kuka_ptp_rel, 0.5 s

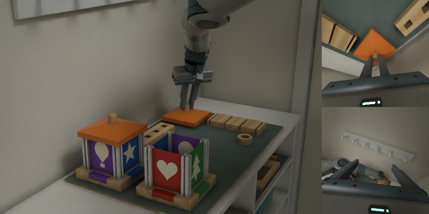R joints 68 25 -33 140 -122 100 44, 551 -39 623, 65 58 -50, 66 -75 0, 128. L joints 68 -4 -110 35 78 -40 31, 802 -41 64, 38 -15 -92, 36 93 0, 21. Torso joints 875. Camera -307 895 577, 76 -56 -34, -60 -80 -1

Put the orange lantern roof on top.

R: PTP_REL {A1 -0.07, A2 0.03, A3 0.00, A4 0.07, A5 -0.03, A6 -0.01, A7 0.01}
L: PTP_REL {A1 10.54, A2 14.48, A3 -5.61, A4 34.24, A5 -12.49, A6 -3.72, A7 25.34}
L: GRIP(0.0)
